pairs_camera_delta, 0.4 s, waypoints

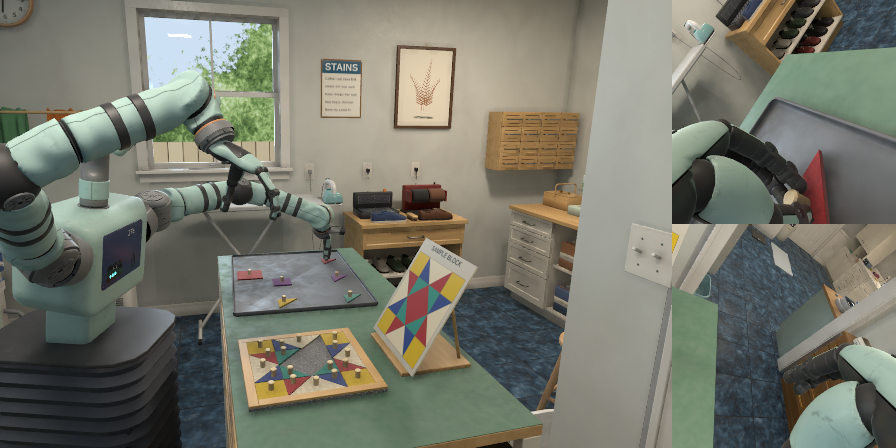R -143 -24 793, -1 97 23, 91 10 -39, 81, tips 13 -10 103, 18 89 104, 3 90 105. L -36 122 1785, -1 97 23, -6 23 -97, 6, tips 13 -29 105, 20 -48 105, 5 -49 105. Base. Camera 1447, 1 -97 -23

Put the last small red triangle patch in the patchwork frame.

R: position x=+0 y=+0 z=+0 thumb thumb_x=+0 thumb_y=+0 thumb_z=+0 | L: position x=+0 y=-41 z=-9 grip=+1 thumb thumb_x=+0 thumb_y=+0 thumb_z=+0 index index_x=-1 index_y=+0 index_z=+0 middle middle_x=+0 middle_y=-1 middle_z=+0 | base forward=+0 left=+0 turn_left=+0.0
